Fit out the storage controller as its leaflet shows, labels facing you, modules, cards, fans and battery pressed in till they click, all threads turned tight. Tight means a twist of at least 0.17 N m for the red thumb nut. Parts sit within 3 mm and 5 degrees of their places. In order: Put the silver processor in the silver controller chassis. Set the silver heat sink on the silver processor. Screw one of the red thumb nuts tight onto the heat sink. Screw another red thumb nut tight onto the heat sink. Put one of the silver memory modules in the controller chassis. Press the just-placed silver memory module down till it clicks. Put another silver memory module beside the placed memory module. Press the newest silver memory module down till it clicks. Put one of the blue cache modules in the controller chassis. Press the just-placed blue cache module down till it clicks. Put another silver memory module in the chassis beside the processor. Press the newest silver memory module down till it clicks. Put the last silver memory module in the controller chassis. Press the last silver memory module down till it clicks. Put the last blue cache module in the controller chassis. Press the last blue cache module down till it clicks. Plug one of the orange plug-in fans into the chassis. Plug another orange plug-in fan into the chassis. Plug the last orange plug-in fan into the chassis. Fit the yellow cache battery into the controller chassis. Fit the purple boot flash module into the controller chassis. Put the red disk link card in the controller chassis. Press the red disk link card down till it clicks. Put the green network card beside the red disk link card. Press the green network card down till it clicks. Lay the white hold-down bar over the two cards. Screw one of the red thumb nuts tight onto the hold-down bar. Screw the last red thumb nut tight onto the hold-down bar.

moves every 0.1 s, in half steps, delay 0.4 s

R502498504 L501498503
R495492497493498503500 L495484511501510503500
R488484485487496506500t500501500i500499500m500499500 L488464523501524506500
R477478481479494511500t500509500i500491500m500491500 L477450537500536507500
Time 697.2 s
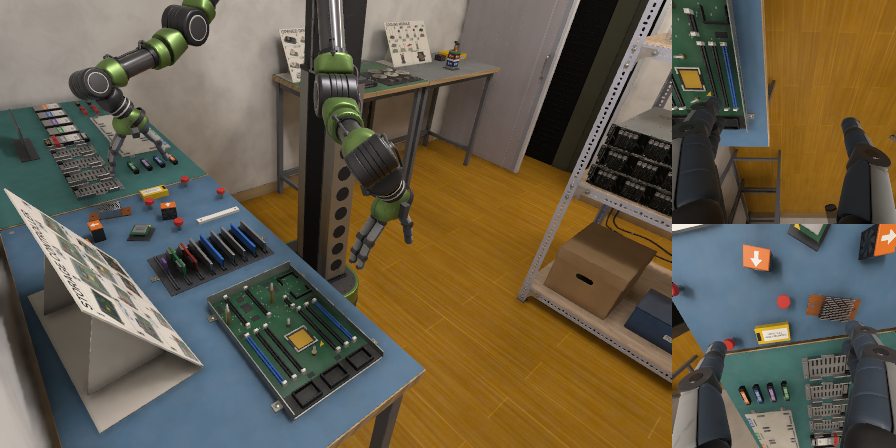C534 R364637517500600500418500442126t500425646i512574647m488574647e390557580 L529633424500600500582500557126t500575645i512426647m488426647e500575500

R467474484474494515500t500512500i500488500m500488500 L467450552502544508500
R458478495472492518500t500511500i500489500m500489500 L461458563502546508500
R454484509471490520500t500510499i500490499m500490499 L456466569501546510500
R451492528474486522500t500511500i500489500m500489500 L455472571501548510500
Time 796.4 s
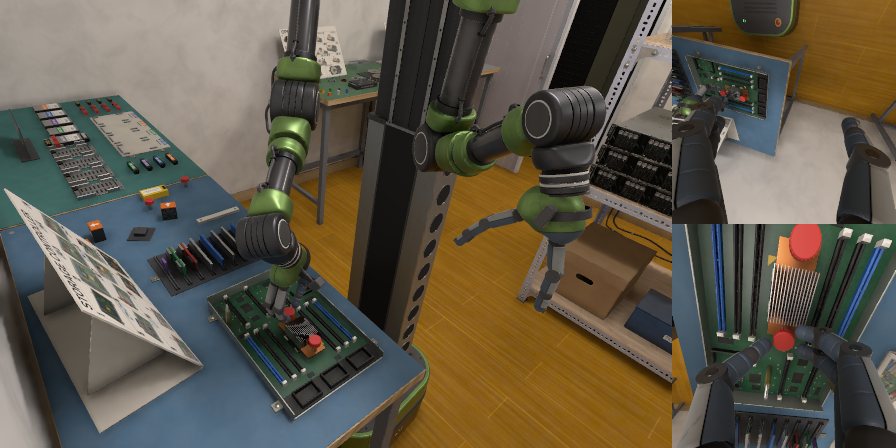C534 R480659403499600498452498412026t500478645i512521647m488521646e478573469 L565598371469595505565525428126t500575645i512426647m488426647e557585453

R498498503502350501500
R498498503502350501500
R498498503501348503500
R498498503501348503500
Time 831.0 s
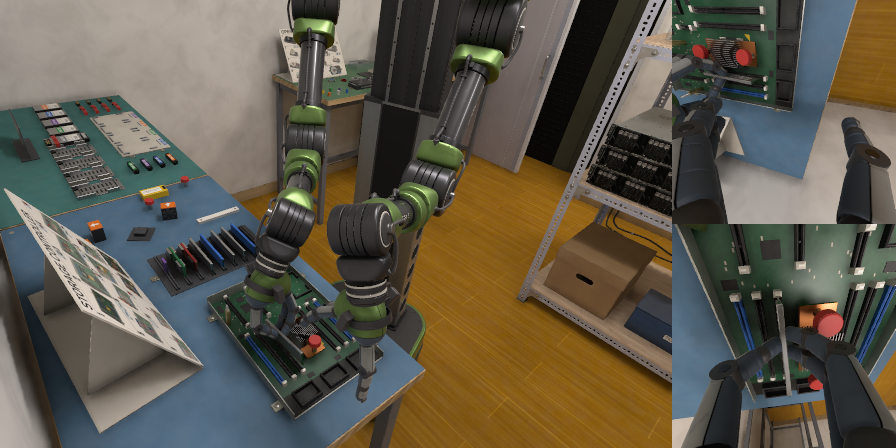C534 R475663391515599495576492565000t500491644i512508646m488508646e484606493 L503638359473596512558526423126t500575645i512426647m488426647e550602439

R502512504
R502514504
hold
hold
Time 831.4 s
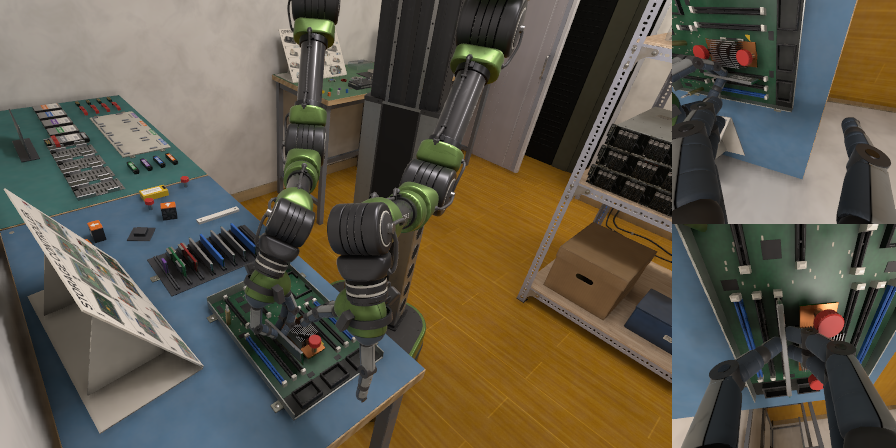C534 R475663391515599494576492565000t500491644i512508646m488508646e483606493 L503638359473596512558526423126t500575645i512426647m488426647e550601438

R503508502t500509497i500490496m500490496
R503502502t500503499i500497499m500496499
R503498502t500499500i500501500m500501500
R502492504t500498500i500502500m500502500
R502470504t500497500i500503500m500503500
R498444511 L496500510
R484428537501500503500 L477508537
R467430571502500504500i500502500m500502500 L449518570
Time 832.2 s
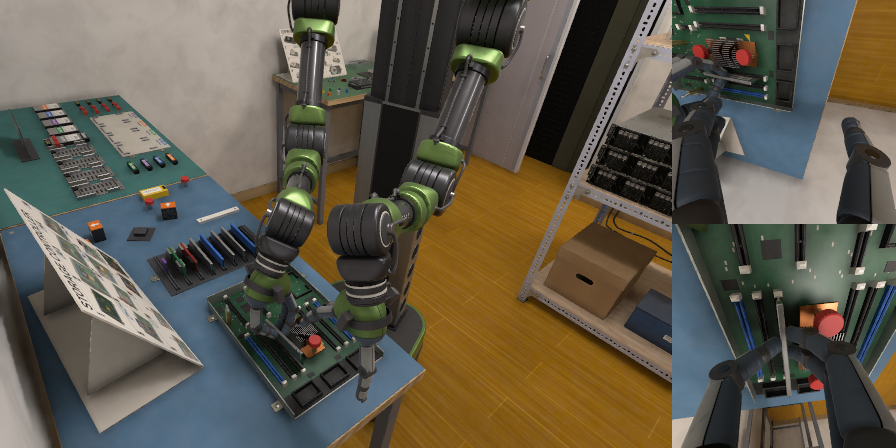C534 R475663391515599495576492565002t500490645i512509647m488509646e483606492 L503638359473596512558526423126t500575645i512426647m488426647e550601438

R452450602504500505500t500499500i500502500 L428528596
R443470620t500498501m500502500 L415532609
R438486629505500503500 L411534614
R438492631505500503500i500501500 L410536616
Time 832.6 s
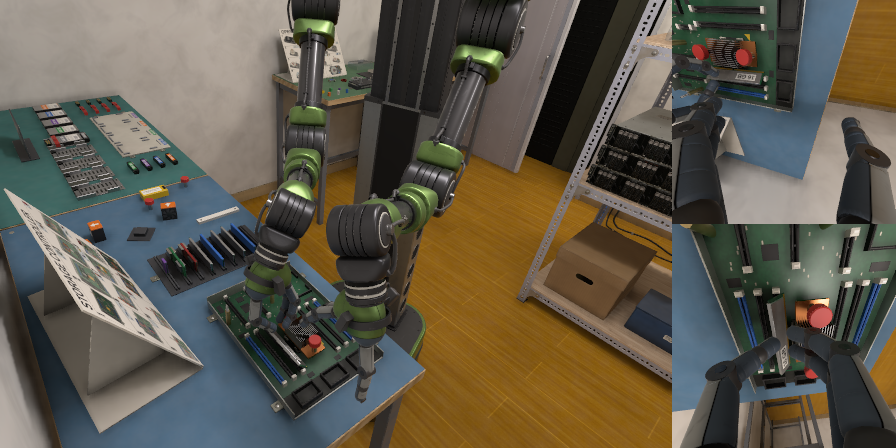C534 R475656393515599495576492565008t500487645i512512647m488512646e483607494 L502639360473596512558526423126t500575645i512426647m488426647e550602439

R438494631507502504500 L413536615
R438494631506502506500 L414536614
R438494631 L418534607
R438494631504500505500 L427530598
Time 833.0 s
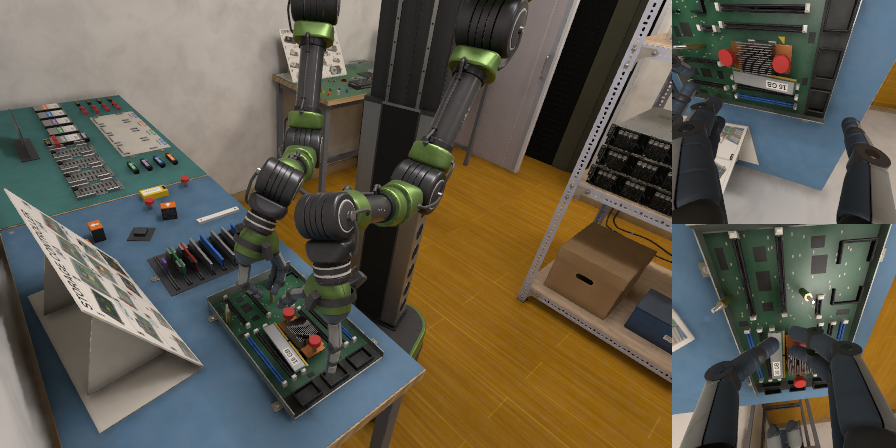C534 R466650410512599496576493565011t500486645i512513647m488514646e481614507 L489644375473596511558525423126t500575645i512426647m488426647e546606448

R438496631504500505500 L449520570
R438496631506500506500
R441496631506500506500
R442496629506500506500
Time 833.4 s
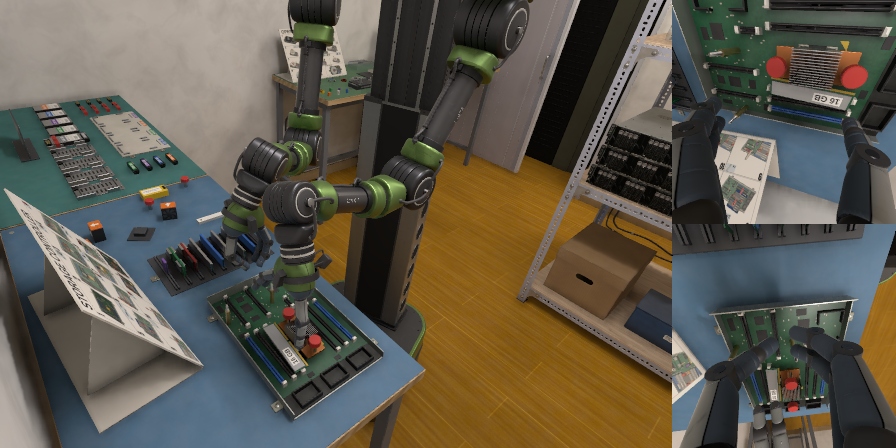C534 R456649431510600498577493564012t500485645i512514647m488514646e480620523 L475649393473596511558525423126t500575645i512426647m488426647e543609457

R442506626506502506500 L502500501
R444520619
R461542589
R478556554503500502500
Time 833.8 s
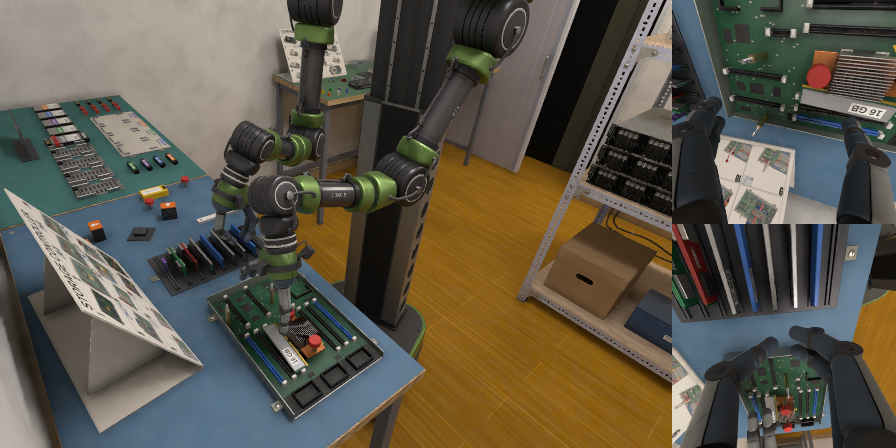C534 R445649452507600500577494564012t500485645i512514647m488514646e482623539 L468652401473596511558525423126t500575645i512426647m488426647e541609461

R491546525
R498528511
hold
hold
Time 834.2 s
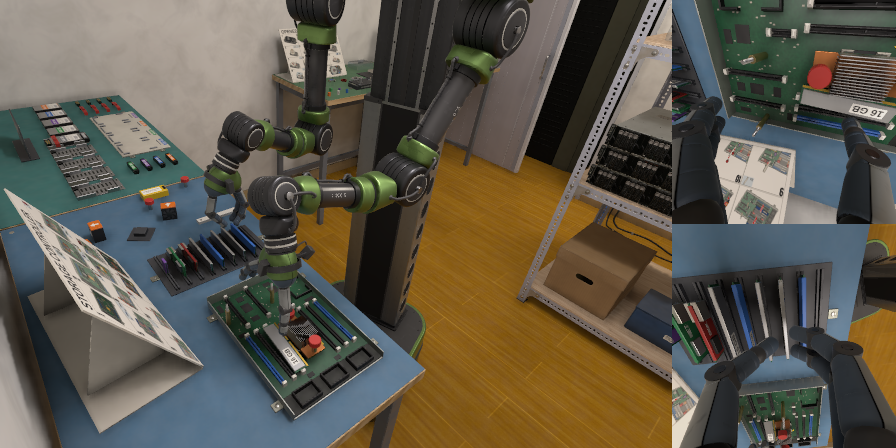C534 R436651470505600502578495563012t500485645i512514647m488514646e487623551 L468652402473596512558526423126t500575645i512426647m488426647e541609461

hold
hold
hold
hold
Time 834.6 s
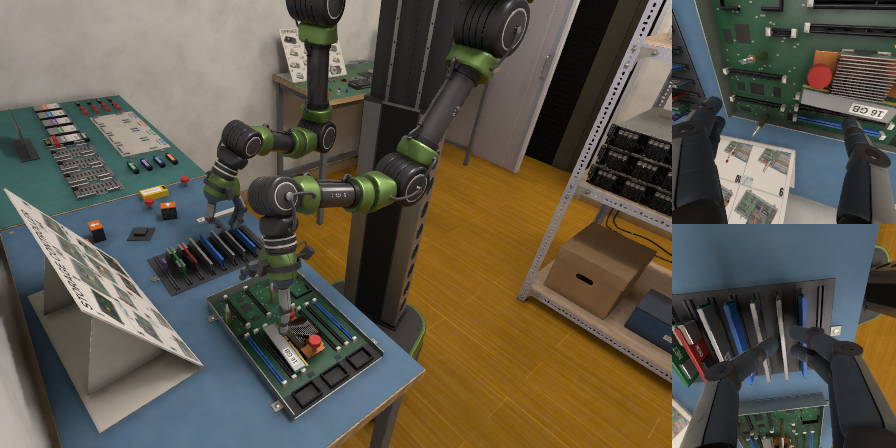C534 R434657473505600504577494563012t500485645i512514647m488514646e489623554 L468652401473596512558526423126t500575645i512426647m488426647e541609461

R504500498
hold
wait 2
R502498501
hold
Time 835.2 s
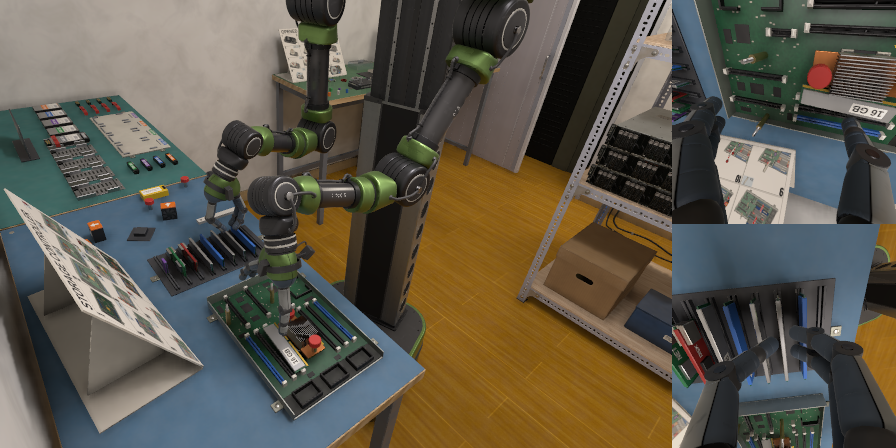C534 R434658473504600504577494563012t500485645i512514647m488514646e489623554 L468652401473596512558526423126t500575645i512426647m488426647e541609461

hold
R502506501499500502500t500499500i500501500m500501500 L507506504
R501516503 L513514506
R501526503 L510516504
R502528501t500499500 L504516500
R502524501 L498516499
R502520501t500504500i500496500m500496500 L495520497
Rt500505500i500495500 L497522498
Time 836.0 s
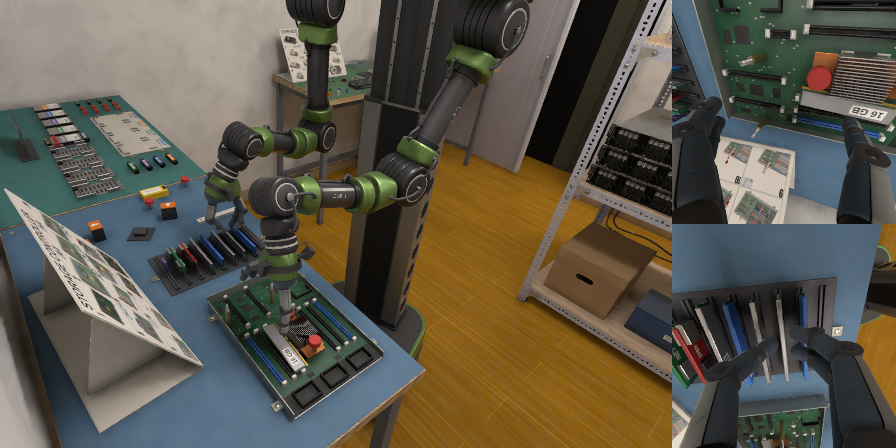C534 R434659473504600503577495563013t500485646i512515647m488514646e489623554 L469653402473596512558526423126t500575645i512426647m488426647e541610461

R502508501t500505500i500495500m500496500 L500522500
Rt500505500i500495500m500495500 L503522502
Rt500505500i500495500m500495500 L503522502
Rt500501500i500499500m500495500 L503516502
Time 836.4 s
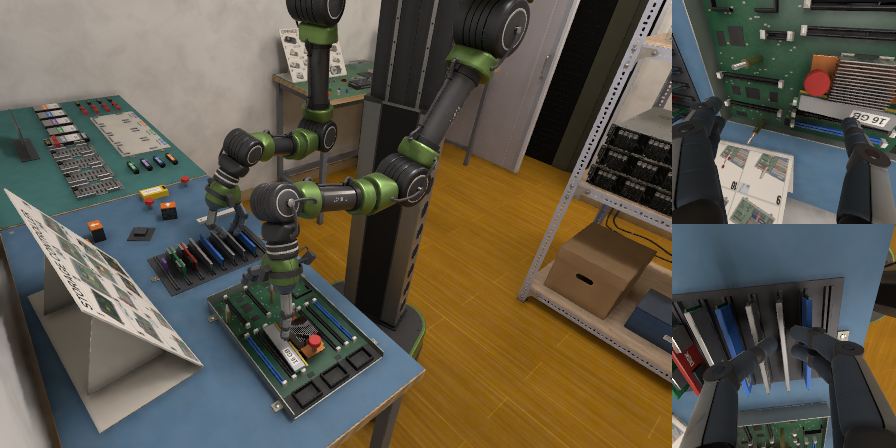C534 R434663473504600503577495563013t500484646i512515647m488514646e490623555 L469656402473596512558526423126t500575645i512426647m488426647e541610461

Rt500504498i500497499m500498499
Rt500510495i500493496m500494497
Rt500516492i500488495m500490495
Rt500516492i500488494m500489494
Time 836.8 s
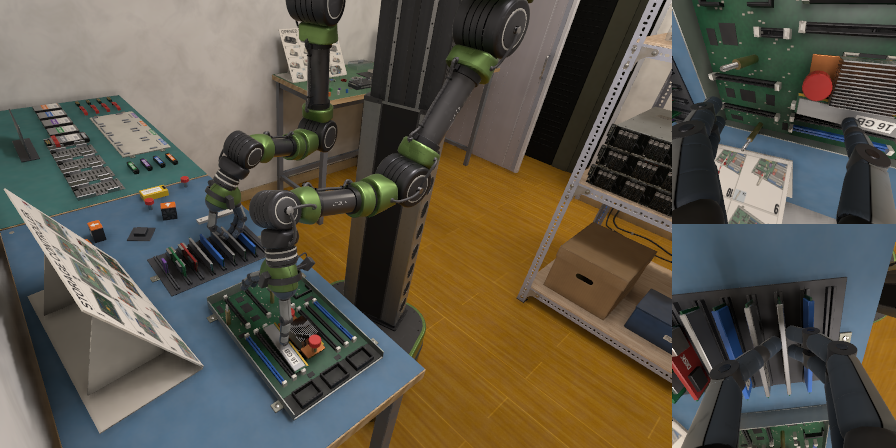C534 R434664473504600503577495563004t500489646i512510647m488510647e490623555 L469660401473596512558526423126t500575645i512426647m488426647e542610461

Ri500487494m500488494
Rt500508497i500494498m500494498 L502502501
Rt500499500i500500501m500500501 L502506501
Rt500498500i500502500m500502500 L500508500
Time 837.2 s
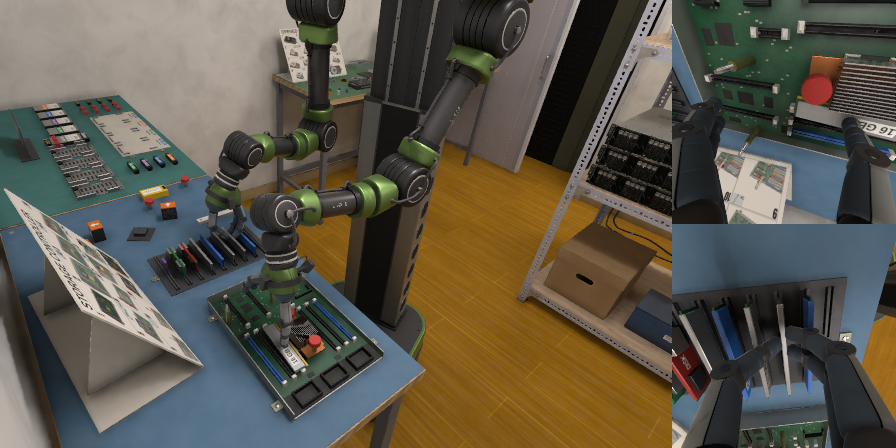C534 R434664473504600503577495563002t500491645i512509647m488509646e490623555 L469661401473596512558526423126t500575645i512426647m488426647e542610461

R502496501t500497500i500503500m500503500 L495506497
R502492501t500496500i500504500m500504500 L489506491
R502482501t500496500i500504500m500504500 L487506487
R500468500 L485506486
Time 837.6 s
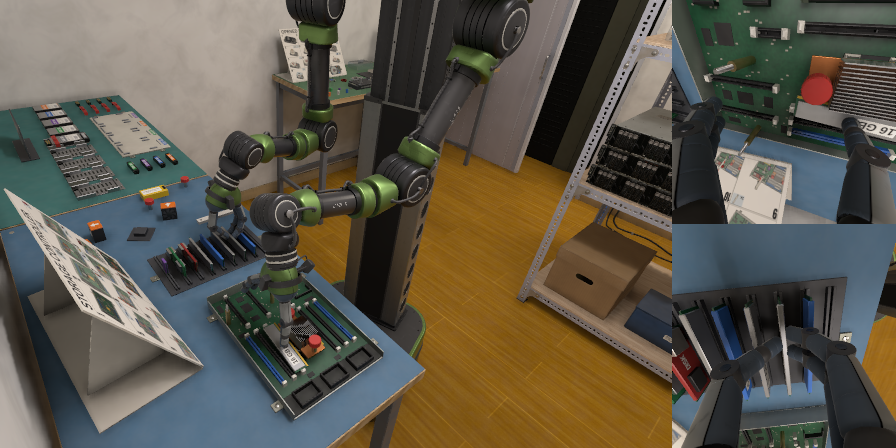C534 R434664473504600503577495563002t500491645i512509647m488510647e490623555 L469661401473596511558525423126t500575645i512426647m488426647e542610461

R501454498 L485506486
R503444499t500499500 L485504486
R503440502 L485502486
R503442502 L484498488t500498501
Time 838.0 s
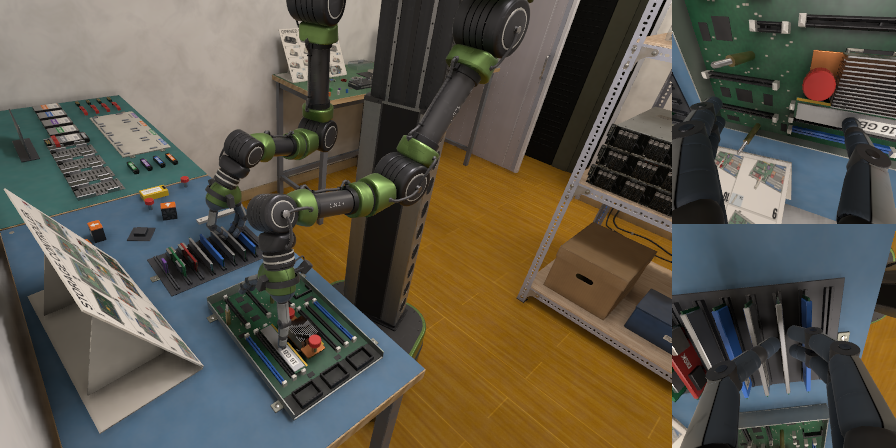C534 R435663473504600503577495563010t500486645i512513647m488513647e490623555 L467662400474596511559524423126t500576645i512426647m488426647e540609460

R502450501 L486498489t500499500
R502464501 L489498491
hold
L497498498t500501500
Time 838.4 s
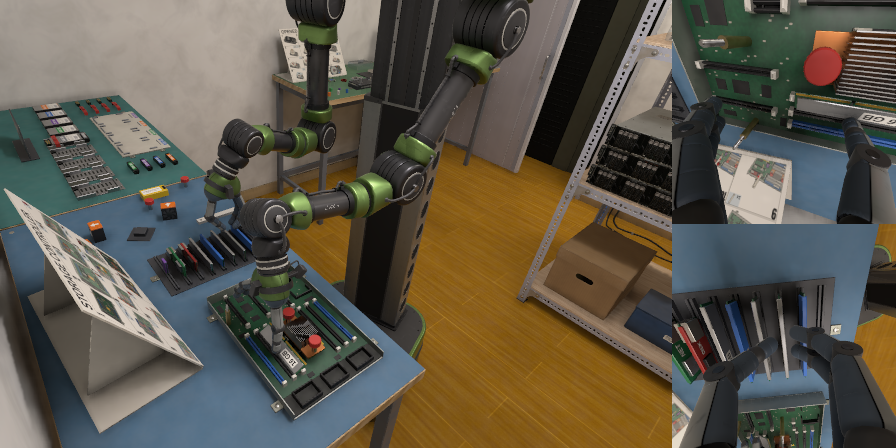C534 R434655473504600503577495563013t500484645i512514647m488515647e489623554 L465662398474596511558525423126t500576645i512426647m488426647e538607458

hold
hold
hold
L503490502499500502500
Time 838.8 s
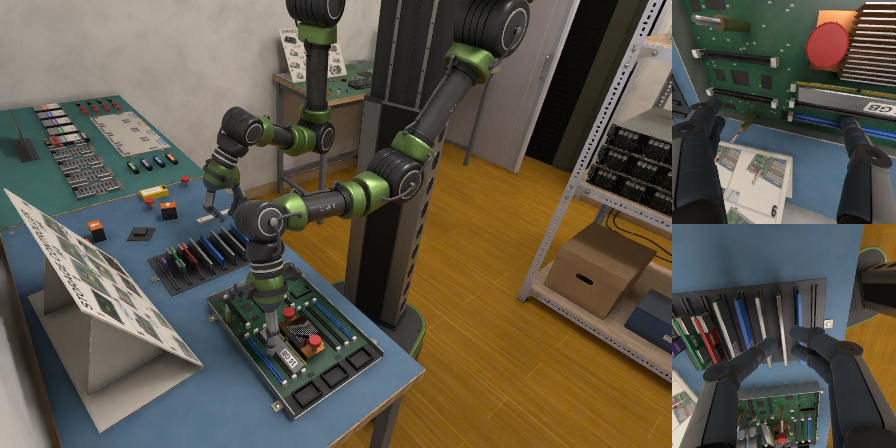C534 R434649473504600503577495563014t500484645i512515647m488515647e488623552 L462662396473596512558526423126t500574645i512426647m488426647e536605456

L505482503
L509474508505500496500
L516472512510500488500
L523476519514500481500
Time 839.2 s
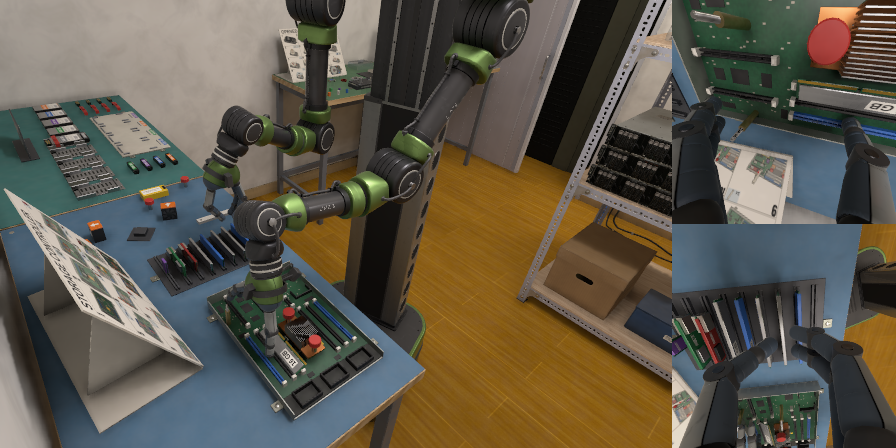C534 R435648473504600503577495563014t500484645i512515647m488515647e488623552 L462662396473596512558526423126t500575645i512426647m488426647e535605456

L528486523517500477500
L528496523514500481500
L526504519510500488500
L519512514
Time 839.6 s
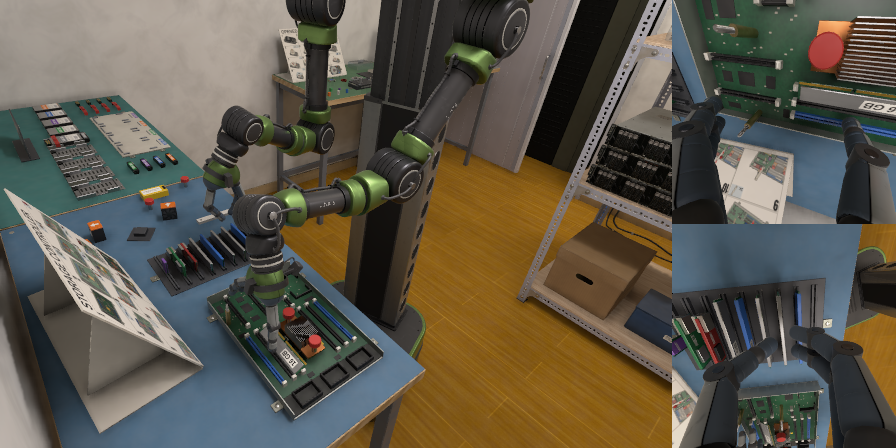C534 R435648473504600503577495563014t500484645i512515647m488515647e488623552 L464659397476596514559526423126t500575646i512426647m488426647e535605456

L514514509
L510516506
L508516505
L507514507
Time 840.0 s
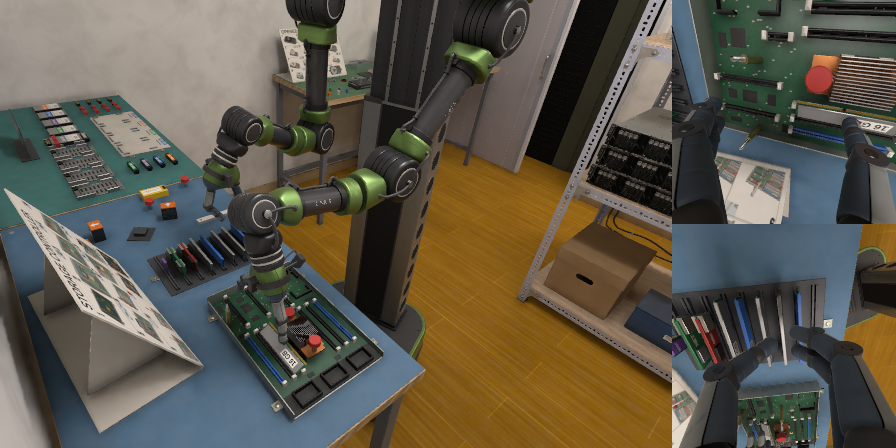C534 R434649473504600503577495563014t500484645i512515647m488515647e488623552 L468658401485597522561526425126t500575646i512426647m488426647e533603455

L507510507
L506508506
L505508503
L503506502t500499500
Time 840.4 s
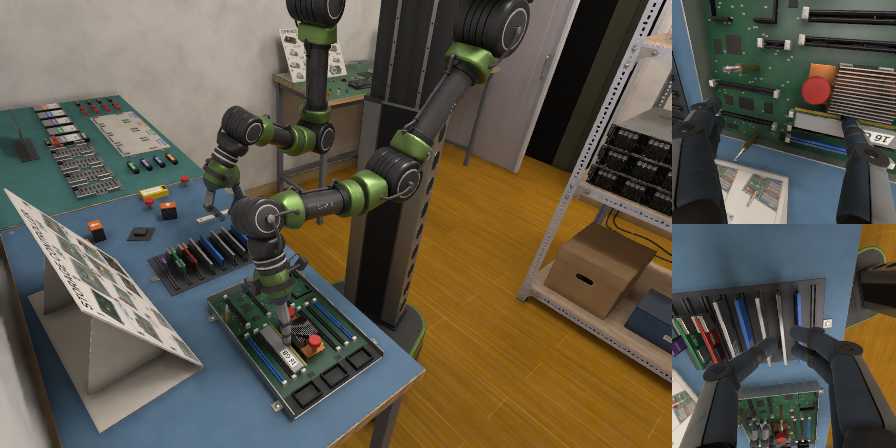C534 R435648473504600503577495563014t500484645i512515647m488515647e488623552 L469661402486597522562526426126t500575646i512426647m488426647e535604456

hold
hold
hold
L500502500498502506500
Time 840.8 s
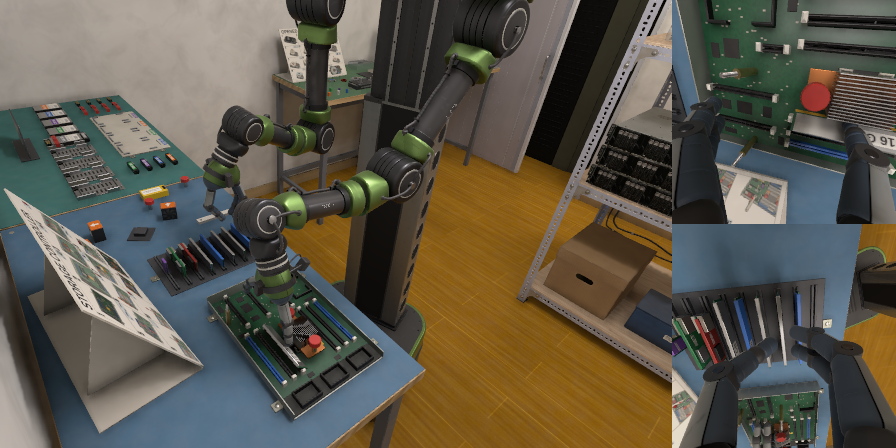C534 R435648473504600503577495563014t500484645i512515647m488515647e488623552 L470662403486597522562525426126t500576645i512426647m488426647e535605456

L502502501495502511500t500499501
L502500501489502517500t500498501
L502500501486502522500
L502502501486502522500
L498502499487502520500
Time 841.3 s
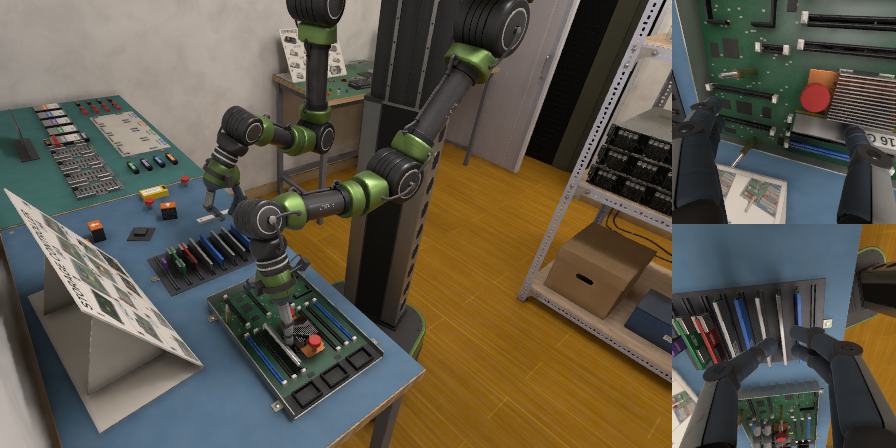C534 R435649473504600503577495563014t500484645i512515647m488515647e488623551 L470662403486597521562525426126t500576645i512426647m488426647e535605457

hold
L497504498496502510500
L496504495
L494504494
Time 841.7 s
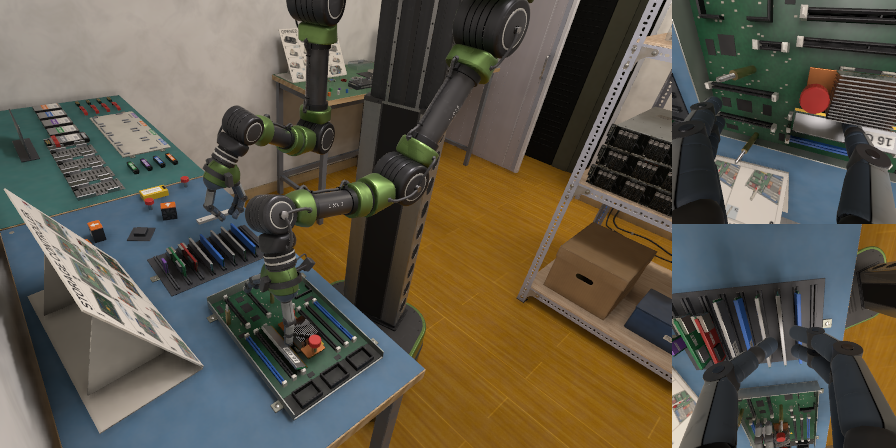C534 R435648473504600503577495563014t500484645i512515647m488515647e488623551 L470662403478597514560525424126t500575645i512426647m488426647e541609461

hold
Lt500498501
hold
hold
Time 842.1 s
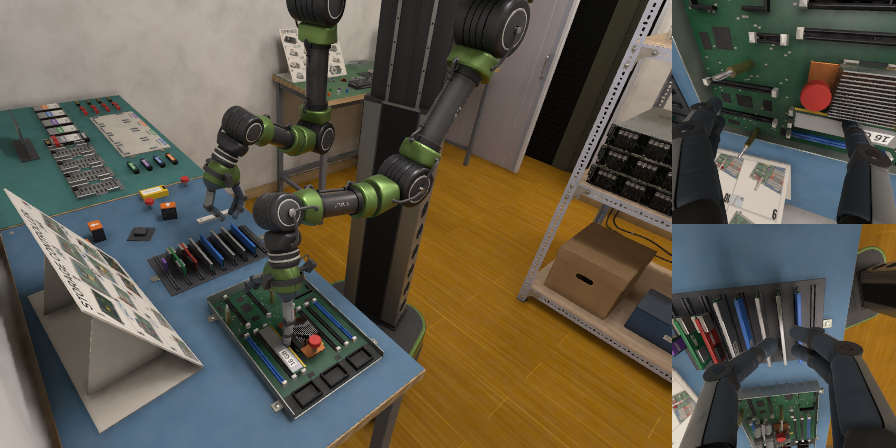C534 R435648473504600503577495563014t500484645i512515647m488515647e488623551 L470662402473596510558524422126t500575645i512426647m488426647e543611463

L502498501
L502494501
L505494503
L507496504
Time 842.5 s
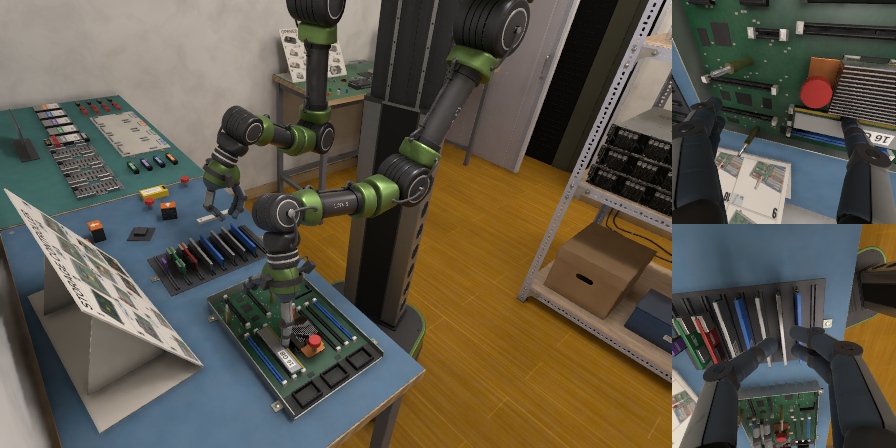C534 R435648473504600503577495563014t500484645i512515647m488515647e488623551 L469662402473596509558524422126t500575645i512426647m488426647e543611462

L506502506
L504506505
L502506501t500501500
L498506499
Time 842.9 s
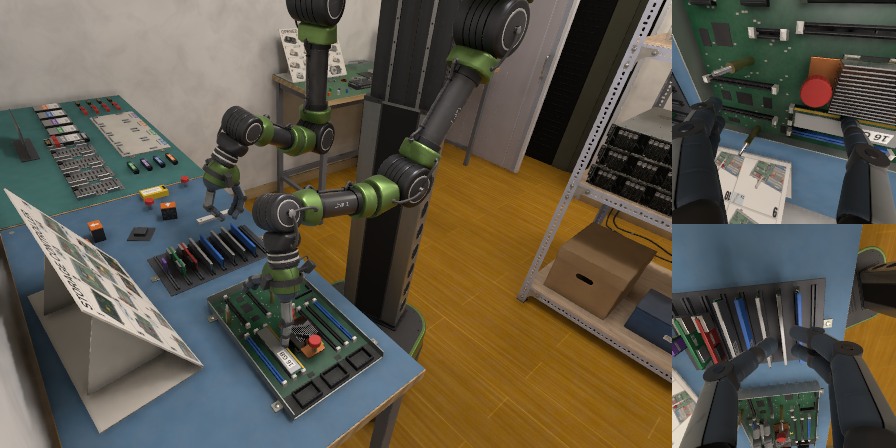C534 R434649473504600503577495563014t500484645i512515647m488515647e488623551 L469661402472596510558525422126t500574646i512426647m488426647e543611462

L495506497
L493506493t500501499
L491506492
L489504491
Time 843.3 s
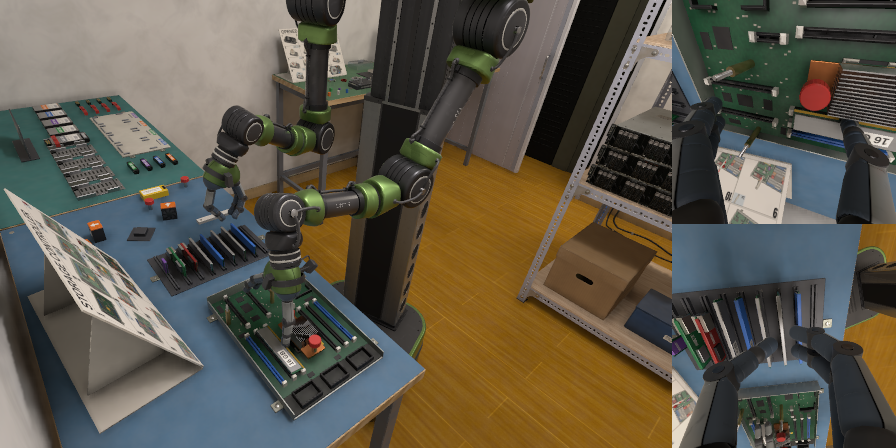C534 R435648473504600503577495563014t500484645i512515647m488515647e488623552 L470662402472595510558525422126t500574646i512426647m488426647e543611463

L489504488
L490502489
L491502492
L492498495
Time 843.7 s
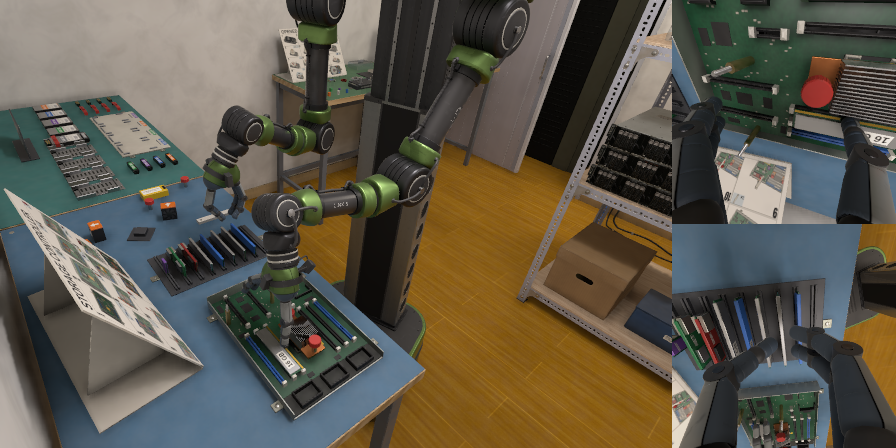C534 R435648473504600503577495563014t500484645i512515647m488515647e488623551 L469662402473596510558524422126t500575646i512426647m488426647e542611462

L491498492
L489498491
L493496493
L497492498
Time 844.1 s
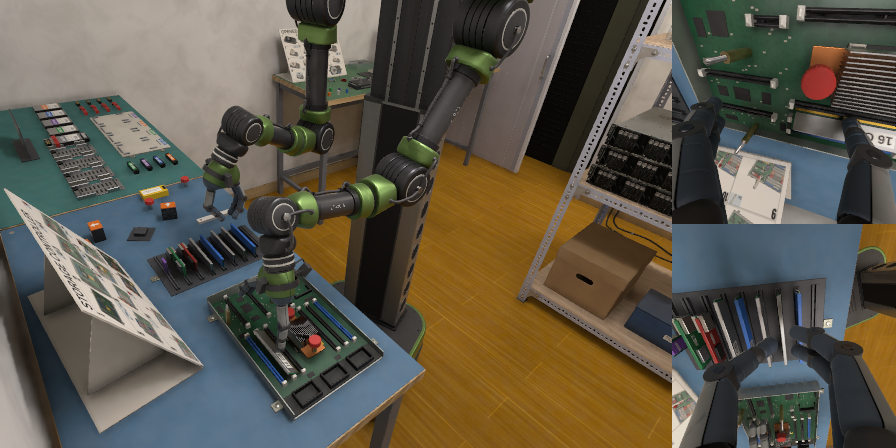C534 R435648473504600503577495563014t500484645i512515647m488515647e488623551 L467663400473596510558525423126t500575645i512426647m488426647e541609461

L502478501
L503464502t500500501
L503466502
L503478502
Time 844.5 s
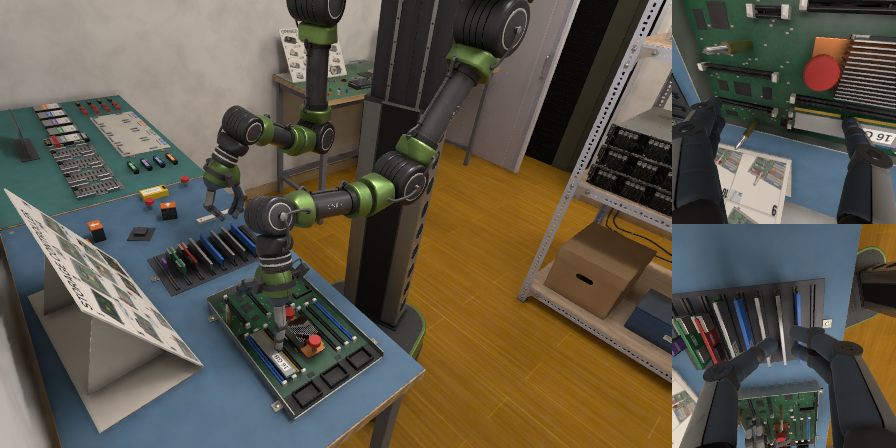C534 R435648473504600503577495563014t500484645i512515647m488515647e488623551 L466662399472596510558525423126t500575645i512426647m488426647e539608460

Lt500499500
hold
hold
R502498501 L502498501
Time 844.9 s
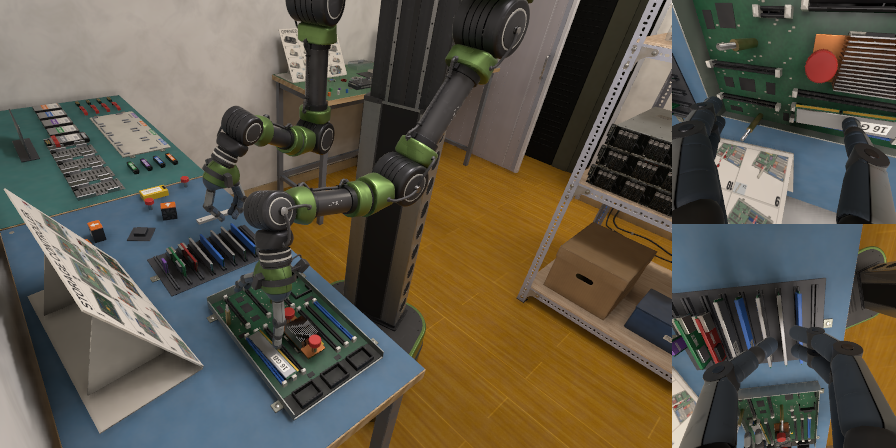C534 R434648473504600503577495563014t500484645i512515647m488515647e488623551 L466658399472595511558526422126t500576646i512426647m488426647e539608459

R502490501e499492497 L502490501e498490499
R502476501e499478497 L502476501e498476499
R502458501e499462497 L502458501e498460499
R502442501e498450496 L502442501e497448498
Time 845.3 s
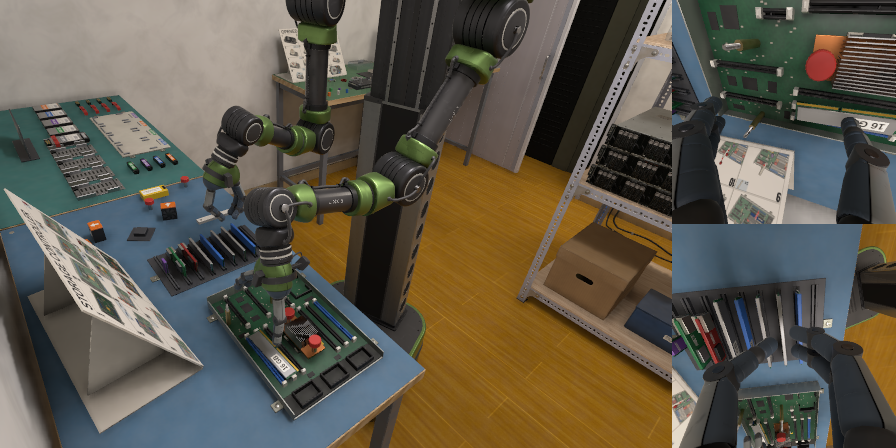C534 R434649473504600503577495563014t500484645i512515647m488515647e488623552 L466657399472595511557526422126t500575646i512426647m488426647e539608459

R502432501e497446493 L502432501e497442498
R502434501e496444495 L502434501e497442498
R502438501e498444496 L502436501e497442498
R502444501e499444497 L503442502e498442499
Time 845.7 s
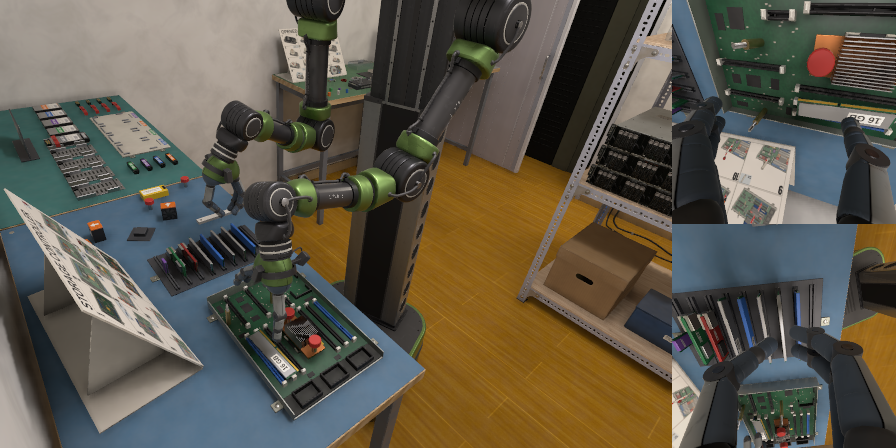C534 R434644473504600503577495563014t500484645i512515647m488515647e488621551 L466653399472595511557526422126t500575646i512426647m488426647e539606459

R502444501e498444499 L502444501e498442499
R502444501e498444499 L502444504e498442499
R503442502e498444499 L501442503e498442499
R503448502e500444500 L502448501e498442499
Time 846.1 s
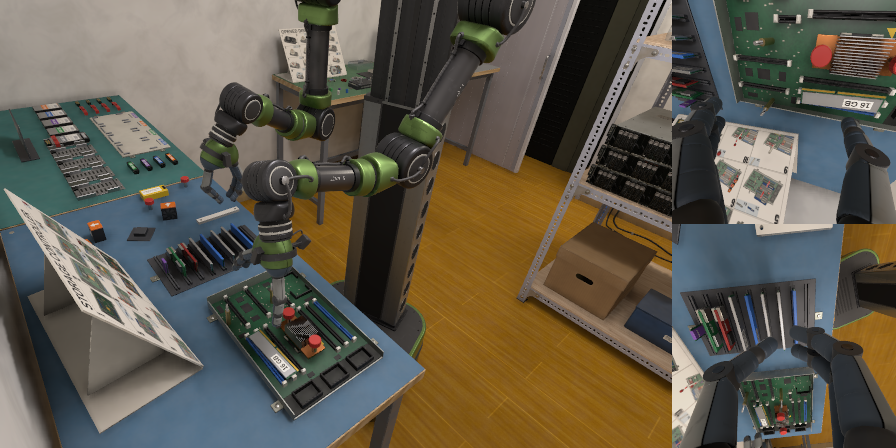C534 R434634473504600503577495563014t500484645i512515647m488515647e487612551 L466642399472595511557526422126t500575646i512426647m488426647e539597459

R503460502e501448503 L502460501e498448499
hold
R502490501
hold
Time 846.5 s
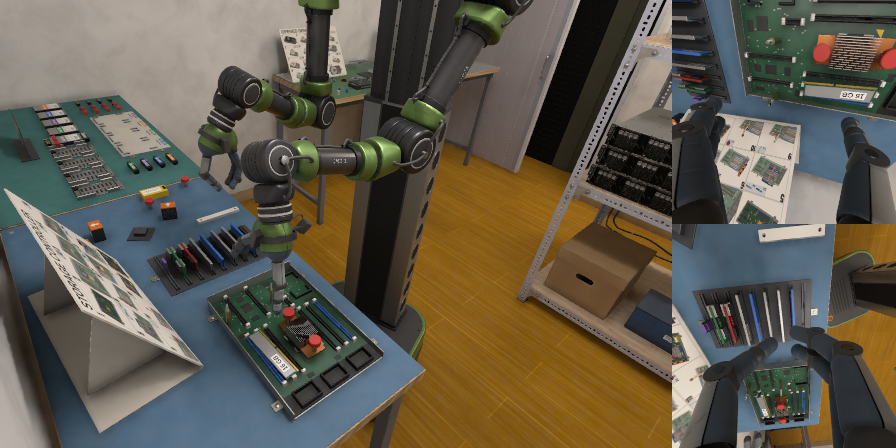C534 R434625473504600503577495563014t500484645i512515647m488515647e487603551 L466633399472595511557526422126t500575646i512426647m488426647e539587459

hold
hold
B503503493
B511509478
